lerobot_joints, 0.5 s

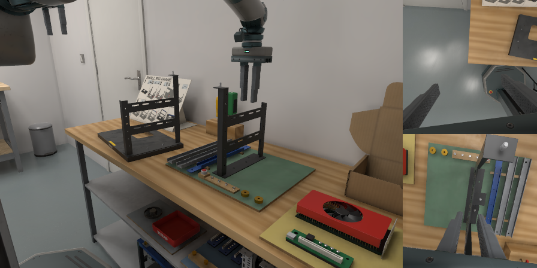R joints 107 76 -121 85 -85 76 19, 531 -643 1061, 0 0 -100, 21 98 0, 30. L joints 108 68 -81 116 -72 110 -128, 472 398 1307, 0 0 -100, 0 -100 0, 128. Torso joints 865. Base. Camera -280 -995 1219, 79 53 -31, 56 -83 0
{"right_j1.pos": 106.6, "right_j2.pos": 76.2, "right_j3.pos": -120.7, "right_j4.pos": 84.7, "right_j5.pos": -84.6, "right_j6.pos": 75.8, "right_j7.pos": 18.7, "right_grip.pos": 24, "left_j1.pos": 107.6, "left_j2.pos": 68.0, "left_j3.pos": -80.6, "left_j4.pos": 115.9, "left_j5.pos": -72.0, "left_j6.pos": 109.9, "left_j7.pos": -128.4, "left_grip.pos": 100, "t1.pos": 864.6, "forward.pos": 0.0, "left.pos": 0.0, "turn_left.pos": 0.0}

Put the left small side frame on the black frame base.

{"right_j1.pos": 103.5, "right_j2.pos": 75.2, "right_j3.pos": -121.1, "right_j4.pos": 83.8, "right_j5.pos": -84.3, "right_j6.pos": 72.4, "right_j7.pos": 18.2, "right_grip.pos": 24, "left_j1.pos": 107.6, "left_j2.pos": 68.0, "left_j3.pos": -80.6, "left_j4.pos": 115.9, "left_j5.pos": -72.0, "left_j6.pos": 109.9, "left_j7.pos": -128.4, "left_grip.pos": 100, "t1.pos": 864.5, "forward.pos": 0.0, "left.pos": 0.0, "turn_left.pos": 0.0}
